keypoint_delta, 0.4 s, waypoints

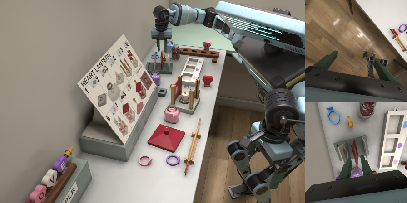R 33 747 1452, 1 100 0, 99 -1 -11, 27. L 282 621 494, 0 100 0, -22 0 97, 110. Base. Camera 889, -2 61 79, 100 3 0

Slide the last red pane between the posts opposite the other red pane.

R500555501 L500500500 B500500500
